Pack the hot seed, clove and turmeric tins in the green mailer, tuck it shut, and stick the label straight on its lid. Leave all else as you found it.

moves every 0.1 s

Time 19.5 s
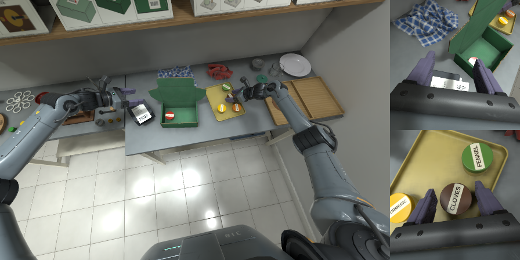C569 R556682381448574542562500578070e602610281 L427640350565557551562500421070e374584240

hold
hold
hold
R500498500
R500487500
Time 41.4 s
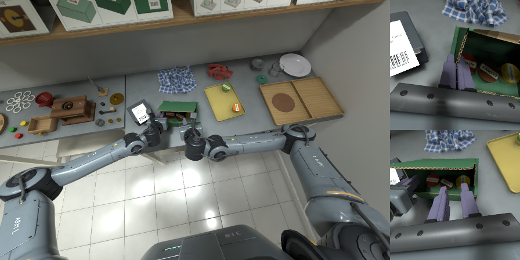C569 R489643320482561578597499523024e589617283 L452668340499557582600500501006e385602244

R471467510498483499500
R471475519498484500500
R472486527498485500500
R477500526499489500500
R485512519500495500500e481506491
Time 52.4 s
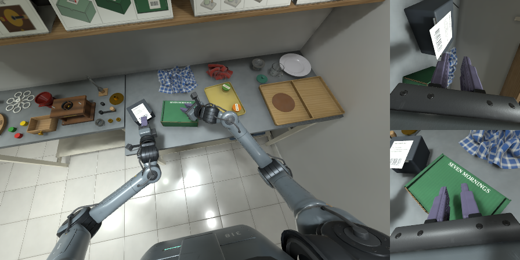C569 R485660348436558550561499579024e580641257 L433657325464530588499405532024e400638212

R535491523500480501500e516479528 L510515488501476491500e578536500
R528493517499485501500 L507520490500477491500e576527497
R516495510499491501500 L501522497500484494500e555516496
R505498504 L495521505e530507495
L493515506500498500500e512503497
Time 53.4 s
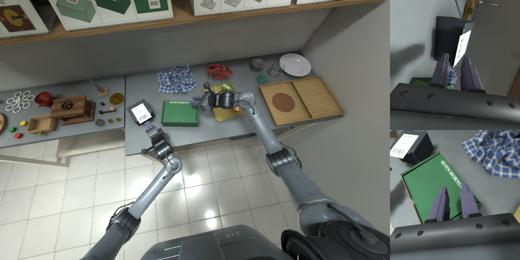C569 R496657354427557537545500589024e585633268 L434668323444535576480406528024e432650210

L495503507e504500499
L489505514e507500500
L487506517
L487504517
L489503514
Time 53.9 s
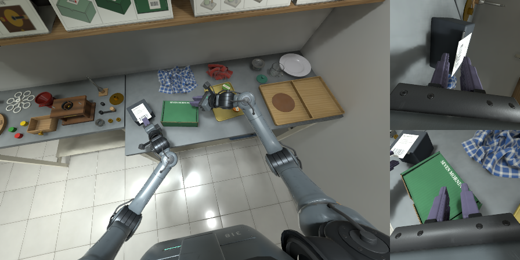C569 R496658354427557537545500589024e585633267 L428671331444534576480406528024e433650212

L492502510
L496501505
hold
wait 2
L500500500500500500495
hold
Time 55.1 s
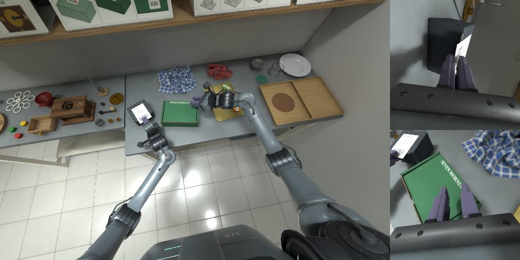C569 R496658354427557537545500589024e585633267 L426671333444535576480406528009e432649214

L500500500500500500497
hold
L500500500500500500497
hold
hold
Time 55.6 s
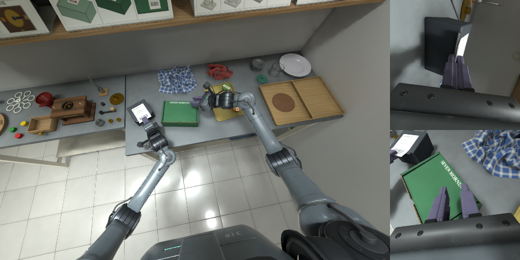C569 R495658354427557537545500589024e585633267 L426670333444533576481406526002e432649214

L501500499
L502491497
L506482496
L510472495499502500500
L518470501500506500500
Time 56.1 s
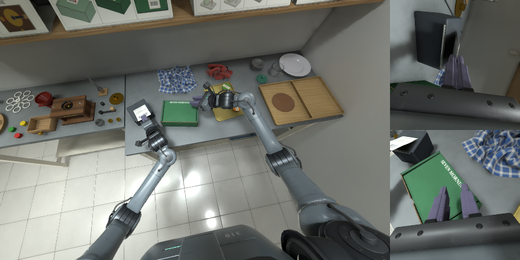C569 R496658354427557537545500589024e585633267 L429660332446534577481406528000e432649214

L532474508500511500500
L544482511500516500500
L549490510500518500500
L550496508500518500500
L551500508500518500500
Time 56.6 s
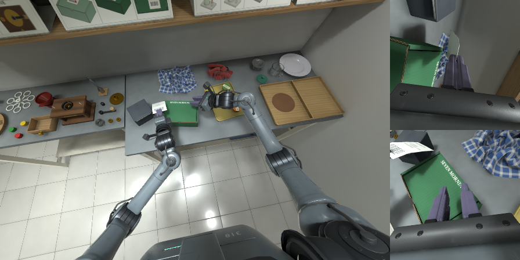C569 R495658354427557537545500589024e585633267 L454653337472534590491406533000e432649215

L553502507500518500500
L553503506500519500500
L547503505500517499500
L537503504500513499500
L524502503500509500500
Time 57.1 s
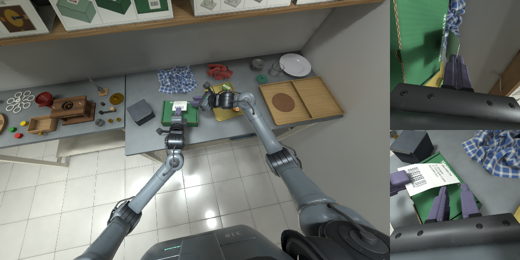C569 R495658354427557537545500589024e585633267 L479654340499534594500406534000e432649216

L510501501
L502500500
hold
hold
L500508500
R498500500 L500516499
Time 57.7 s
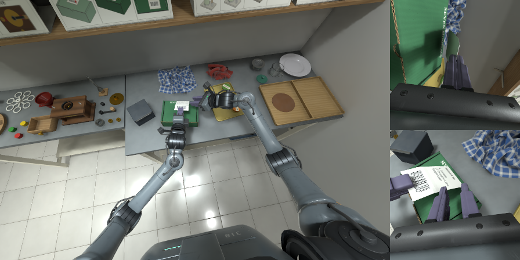C569 R496658354427557537545500589024e585633267 L480655340501534594501406534000e432649216

R490502501501499500500 L500521495500501500500
R479505502 L499521492
R469508503502500500500 L498519492
R465512503503500499500 L499515494
R473515502 L500508496
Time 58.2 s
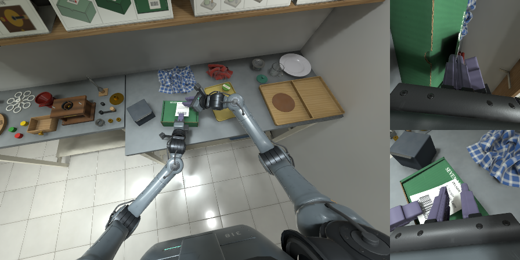C569 R483661355427557537544497590024e578633270 L480666337502534594501406534000e431649212

R484515501
R494510501
hold
R500500500
hold
R500501499 L500500500500500500514
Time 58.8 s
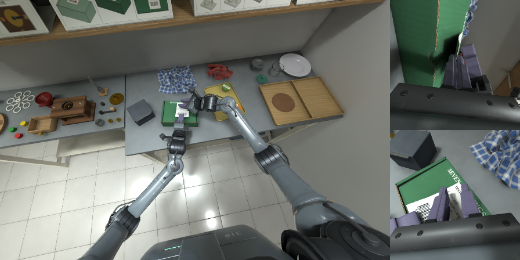C569 R479666356427557538544497590024e574634270 L480666337502534594501406534000e431649212

R500506499e497503497
R500511499
R500512499
R500509500 L500499499
R501507500 L500497493
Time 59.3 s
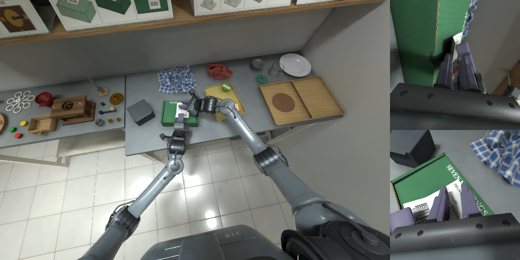C569 R478669356426556538544497590024e574635268 L480666336502534594501406534014e431649211

L498495485
L489493481499503500500
R500504497 L477490482497507500500
R499497496 L467489486496510501500
R499490491 L463489489496512501500e441480488
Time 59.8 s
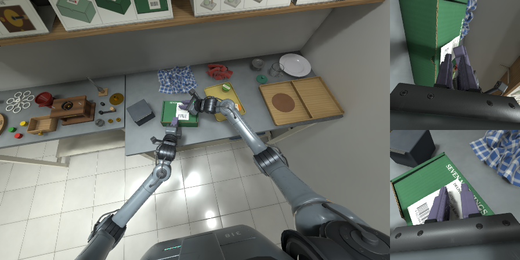C569 R479669355427556538544497590024e574635268 L471662328510538592505407537014e416647204

R499489478 L469491491497510500500e450479491
R499496466 L478493494498507500500
R501505466 L490498496498504500500
R501511476e505510481
R500512489
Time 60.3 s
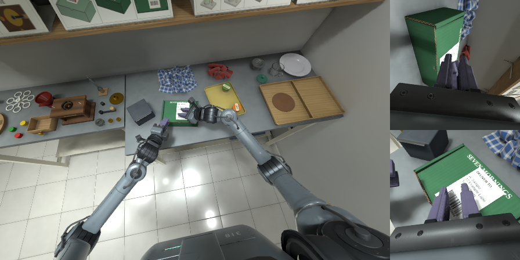C569 R479668341427557538544497590024e579640259 L461659325520541589509409540014e400640201

R499509497
R500506500
R501504499
R501495498
R501487498
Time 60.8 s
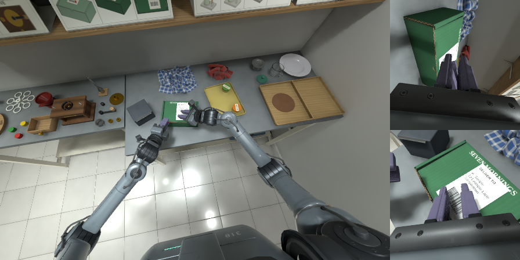C569 R478669340427556538544497590024e579641258 L461659325520541589509409540014e401640201

R500487501
hold
hold
hold
R507491495500500500540 L495494500500500500540
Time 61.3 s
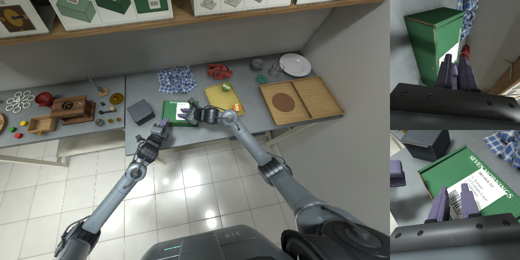C569 R478666340427557538544497590024e580640259 L461659325520541589509409540014e401640201

R515481489500500501540 L489487501501500500540
R522473482500500501540e519500491 L482479501501500500540
R526469479500499500540e522499491 L477475500500500500540
R523472482500499500533 L479478500499500500535
R517479487 L486484501
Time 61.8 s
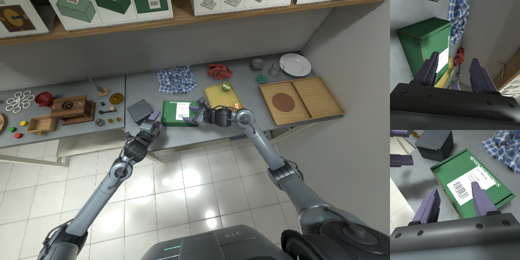C569 R490652331426556538544497590066e590639255 L452648325520541589509409540064e392634200

R509488493 L493492501
hold
hold
hold
hold
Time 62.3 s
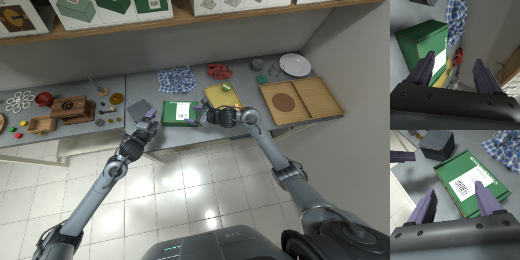C569 R492649329426556537543497590070e592639255 L450646325520541589509409540070e390632201

hold
L500500500
hold
hold
hold
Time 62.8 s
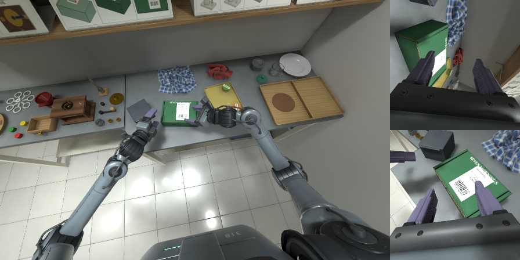C569 R492649329426556537543497590070e592639255 L450646325520541589509409540070e390632201

done
